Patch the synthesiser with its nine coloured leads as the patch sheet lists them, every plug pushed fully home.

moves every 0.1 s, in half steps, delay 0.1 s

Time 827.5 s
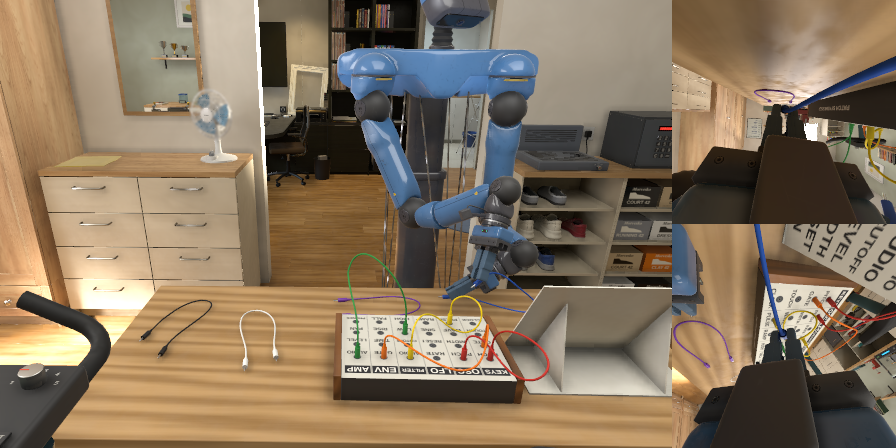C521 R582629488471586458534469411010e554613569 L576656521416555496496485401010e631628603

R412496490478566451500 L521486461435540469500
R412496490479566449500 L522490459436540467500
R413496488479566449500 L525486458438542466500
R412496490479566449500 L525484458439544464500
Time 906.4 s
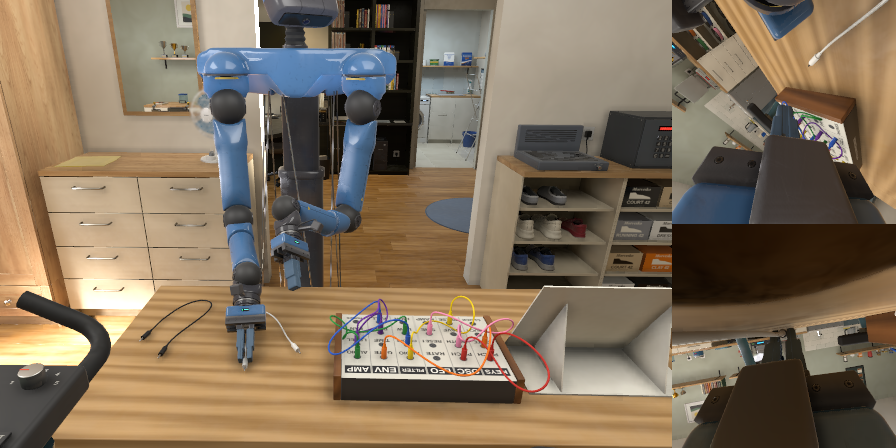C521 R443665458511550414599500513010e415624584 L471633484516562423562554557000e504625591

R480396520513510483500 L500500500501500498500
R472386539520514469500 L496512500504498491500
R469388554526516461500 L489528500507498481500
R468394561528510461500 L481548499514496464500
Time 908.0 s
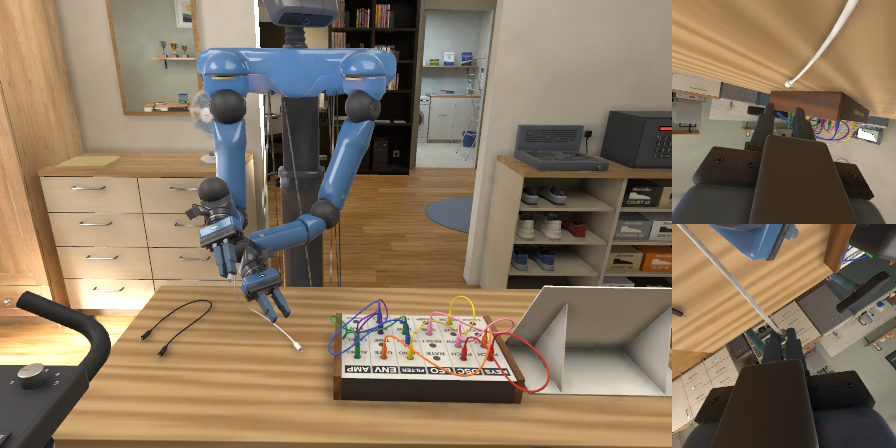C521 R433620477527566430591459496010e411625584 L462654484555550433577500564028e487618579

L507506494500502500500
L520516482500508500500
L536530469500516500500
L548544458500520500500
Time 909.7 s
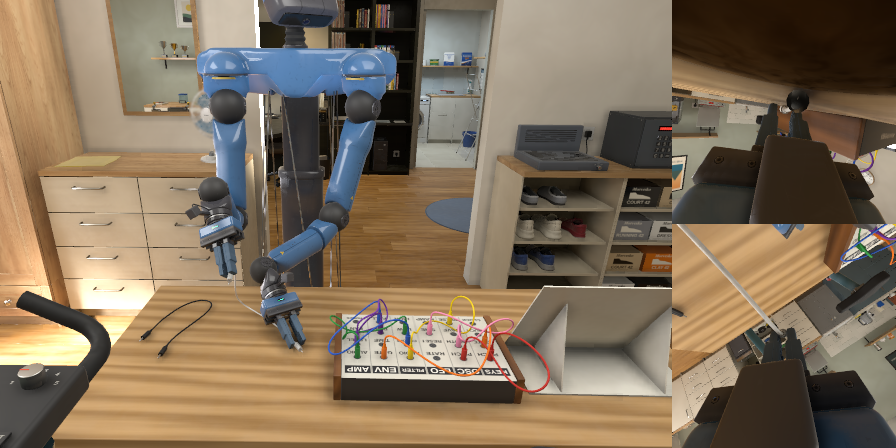C521 R433620477527566430591459496010e411625584 L473666474546549426585500552013e494620579

hold
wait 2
R510494495507508488500 L498482499
R524486492516518476500 L498456499
R540474490525528462500 L500420500497498501500
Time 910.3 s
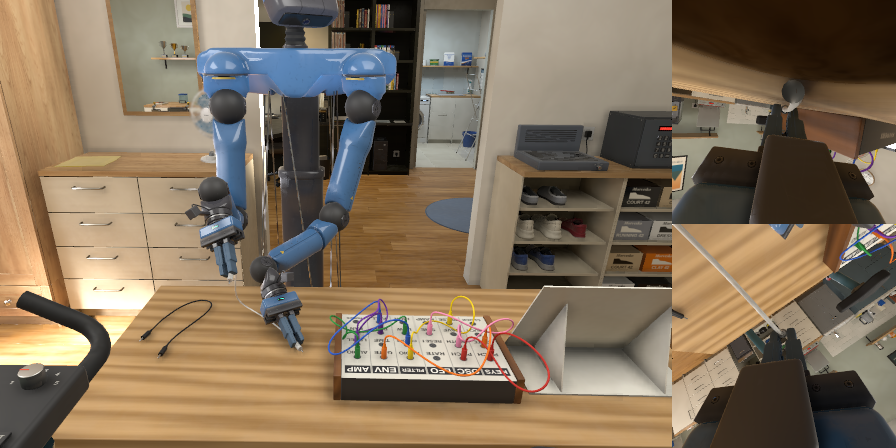C521 R434620476528567431589455493010e411624583 L473665474545550426585500552010e494620579

R556466489535540453500 L507396505497494503500
R564458490541546447500 L529386509495482519500
R566454495544550446500 L551390511488468536500
R565452499544552451500 L569402511483456549500
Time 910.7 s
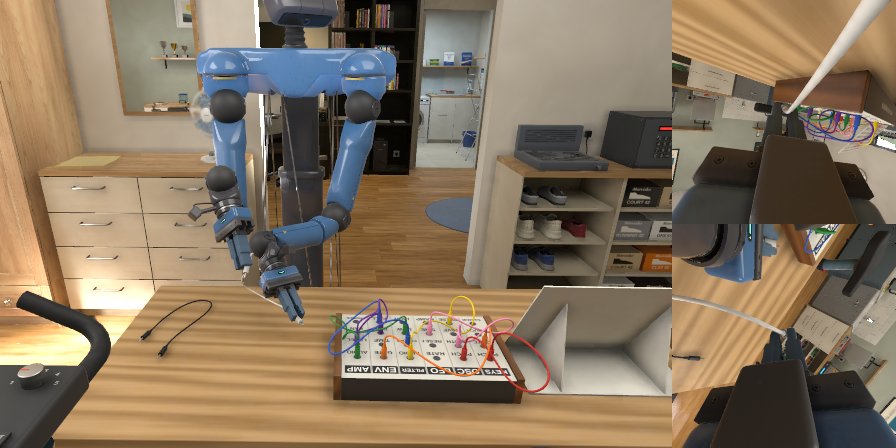C521 R445613474533572440563435457010e415620571 L475644475546551428582507557010e496621581

R559452501542550458500 L579414513482448557500
R546462503534540468500 L581426518479444561500
R528474504523528479500 L578434521478444562500
R514486503511514489500 L574438526477444562500
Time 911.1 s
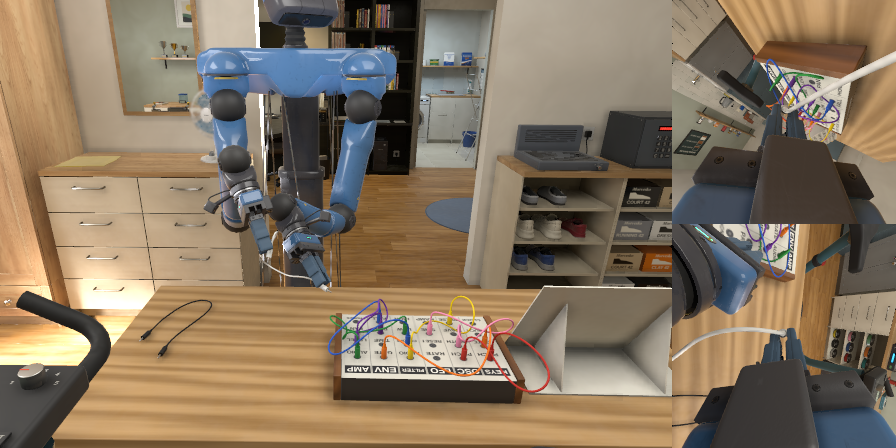C521 R458603474537578450521440422010e421613559 L491625478547562437545544578010e500621578

L570438529477444560500
L566442534478446558500
L559446535480450552500
L544458532483462539500
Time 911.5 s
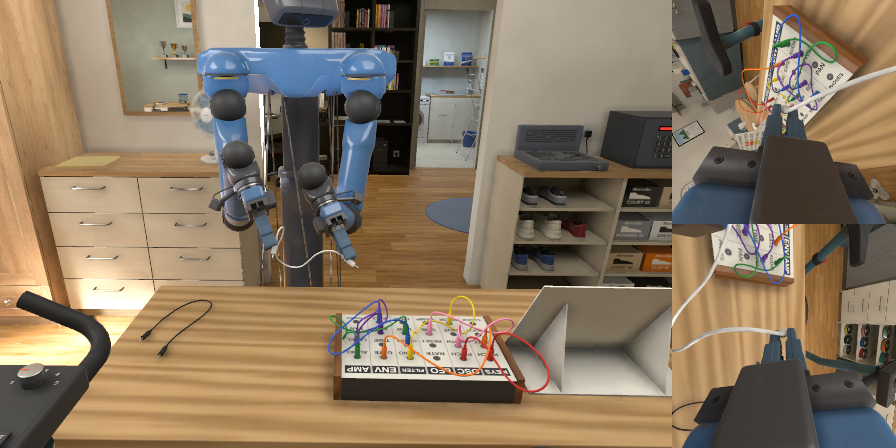C521 R459601474538579451513443419010e422612558 L507611485540572444486566574010e504621575

L528474521488476525500
L515488512495488513500
hold
hold
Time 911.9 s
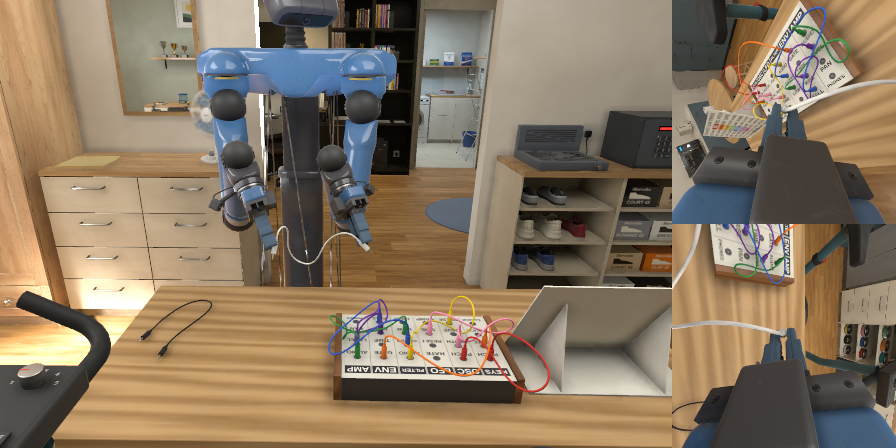C521 R459601474538579451513443419010e422612558 L514605490535575445458566562010e507620574

hold
hold
L500498500
hold
B500506500
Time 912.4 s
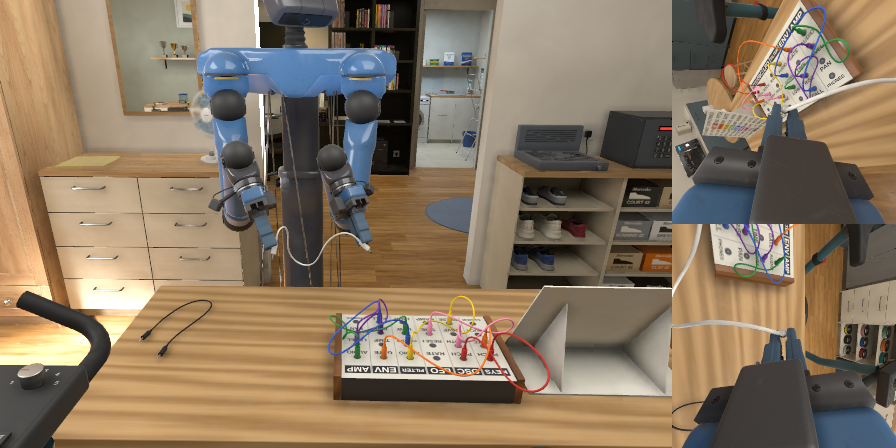C521 R459601474538579451513443419010e422612558 L514605490536576445458566562010e507620573

B500517500
B500530500
L511502500499500502500 B499540500
B499548501
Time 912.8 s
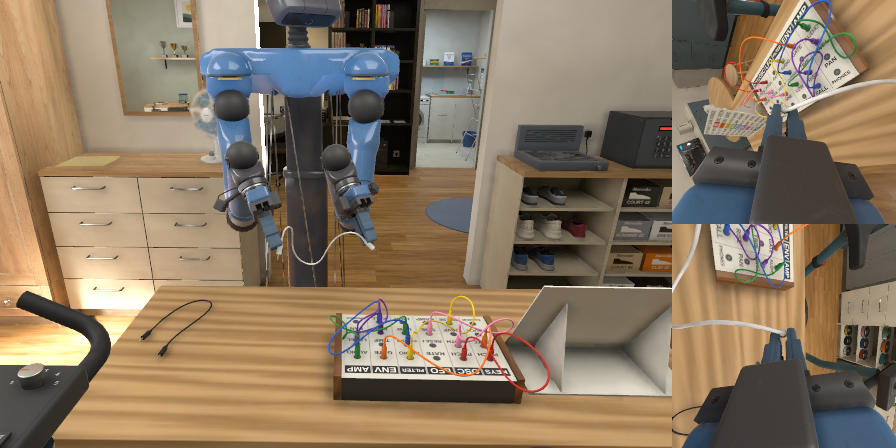C521 R464601474538578451513443419010e429612558 L519605490536575445458566562010e513620573

B499553501
B500555500
B500553500
B500548500
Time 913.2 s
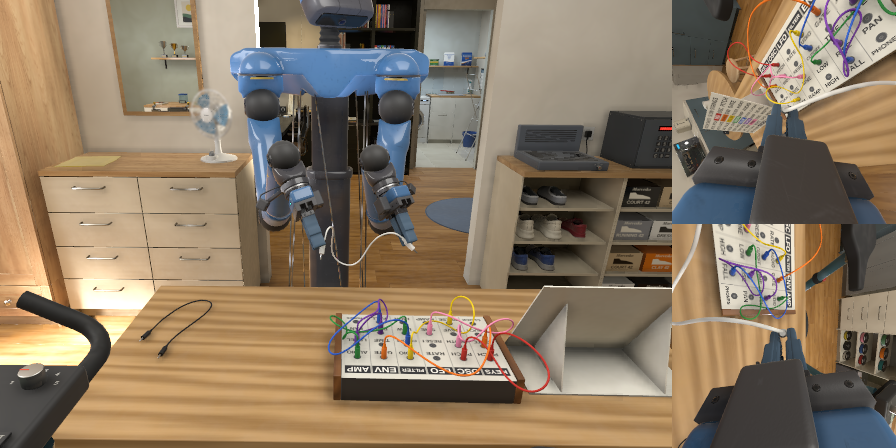C521 R490601475538579451513443419010e452612558 L544605490535575445457566562010e537620574

B499541500
B499533500
B500523500
B500511500
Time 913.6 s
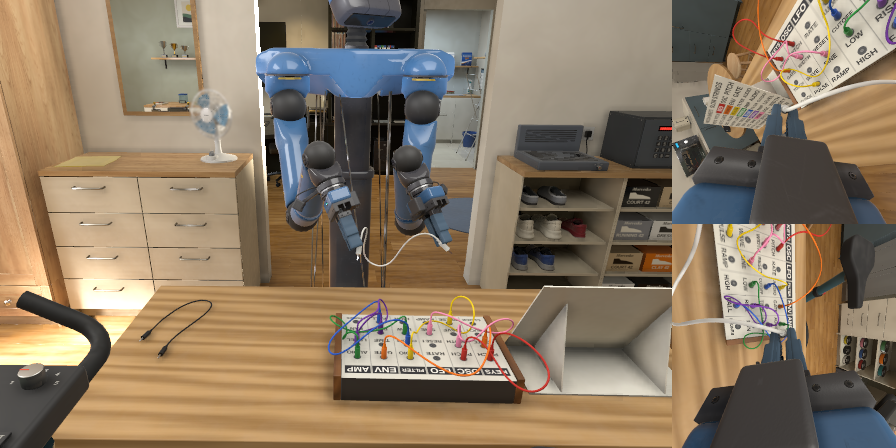C521 R509602475538579451513443419010e471612558 L563605491535576445457565562010e556620574

hold
hold
hold
hold
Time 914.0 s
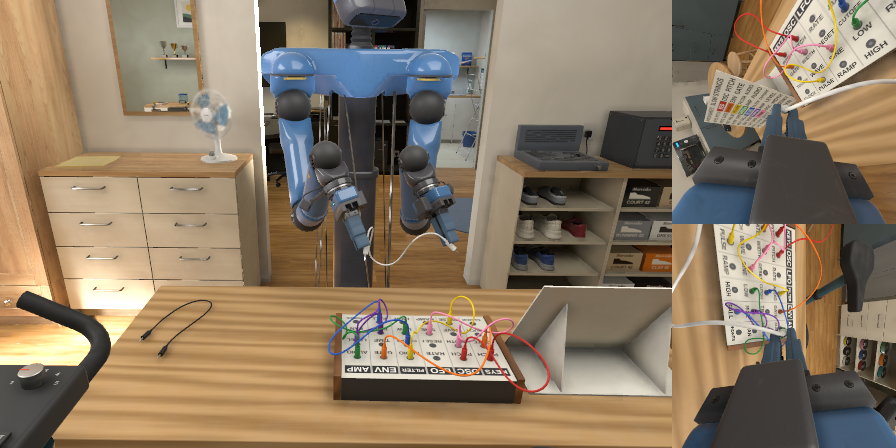C521 R511601475538579451513443419010e474612558 L565605491536575445457566562010e558620574

hold
hold
hold
hold
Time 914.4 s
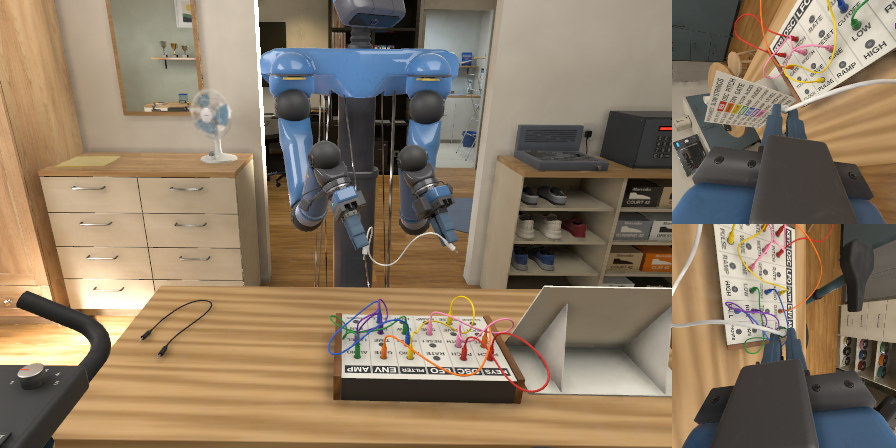C521 R511601475538579451513443419010e474612558 L565605491536575445457566562010e558620574

hold
hold
hold
R516500491507510494500 L508504497498492510500
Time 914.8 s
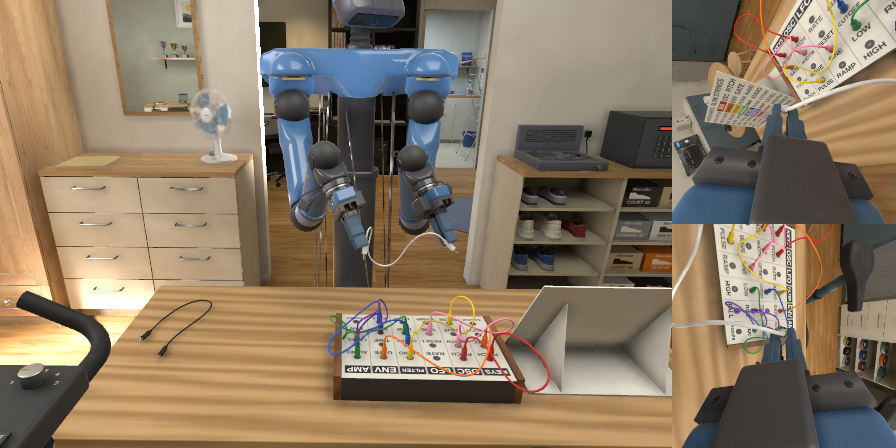C521 R511601475538579451513443419010e474612558 L565605491536575445457566562010e558620574

R532500478516520487500 L516510491494482521500
R555496463529534479500 L529516485491468535500
R575494454539548470500 L537520482489458547500
R585492455542554469500 L544524480488450553500
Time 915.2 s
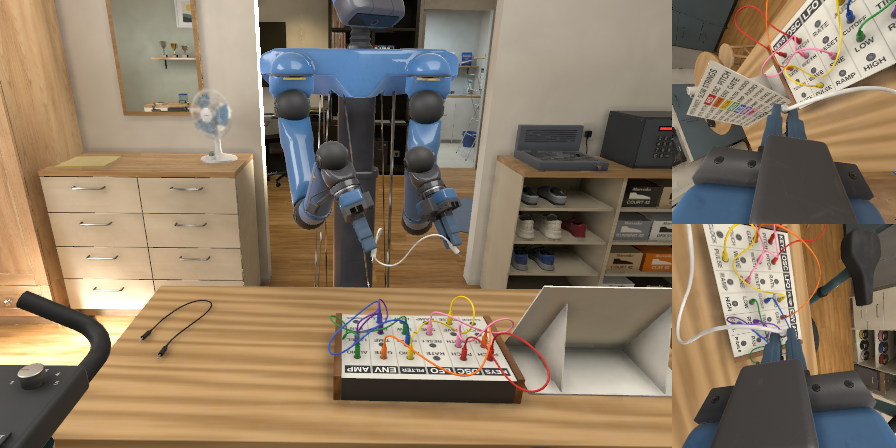C521 R518601471538581456495454411010e477607553 L568607489531578446440560552010e561620573

R584492464540554473500 L545528483489446556500
R564490477533542481500 L540540485491444558500
R541492488522528487500 L532554484493446557500
R519494496511514494500 L521580484494452549500
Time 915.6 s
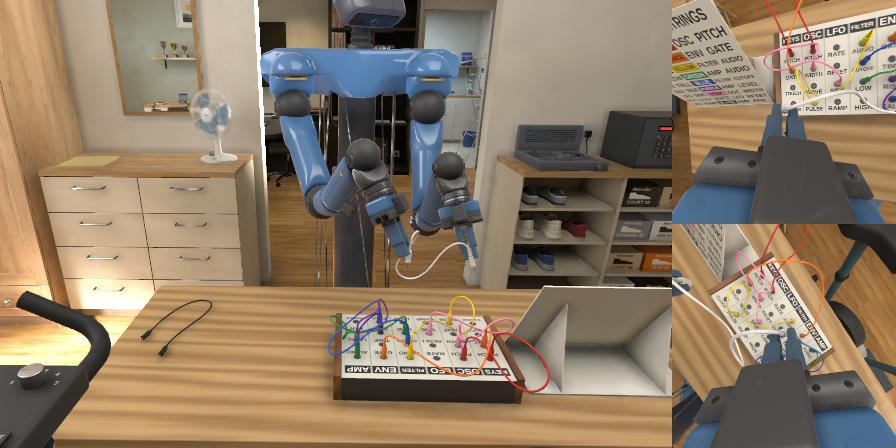C521 R535600462540585466455485412010e486595544 L578614485517585450406529516010e568620572

R504498500 L510604485497460537500
L503604493498476523500
L501586498
L499562502
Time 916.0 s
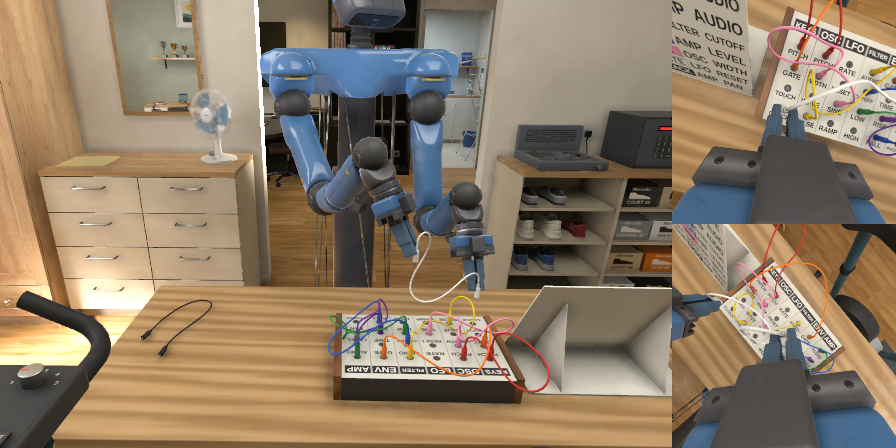C521 R537600462540586467449491414010e488593542 L581635482507587451401500487010e571623580

L499540504
L499518504
L499504502500500500500
hold
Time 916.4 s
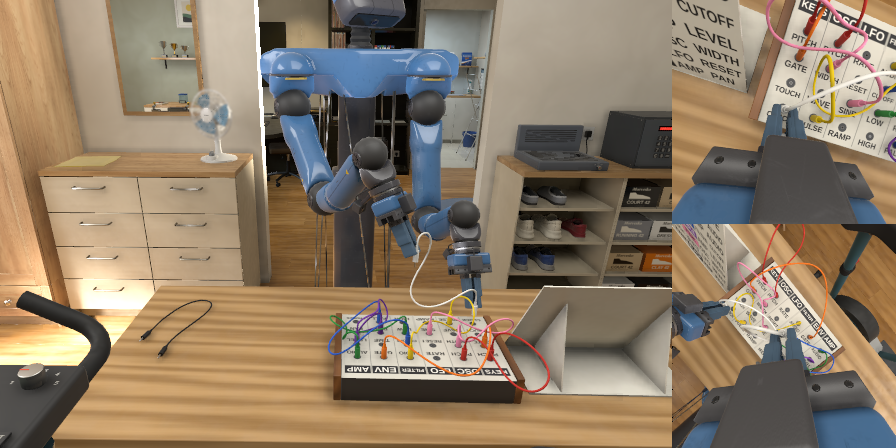C521 R537600462540586467449491414010e488593542 L581645482507587451401500487010e570624584

hold
hold
hold
hold
